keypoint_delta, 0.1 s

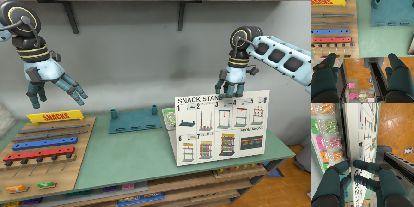R 285 306 416, -1 99 -13, 15 -13 -98, 0, tips 19 -18 132, 19 -10 114, -19 -11 115, -19 -19 134. L -308 248 335, 0 100 0, 99 0 12, 112, tips 19 66 131, 19 -66 131, -19 -66 131, -19 66 131. Base. Head -7 38. Camera 575, 0 62 79, 100 0 0

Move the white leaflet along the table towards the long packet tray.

R551499510502501498502500498t500518492i500492496m500493494r500512497 L500500500 B500500500
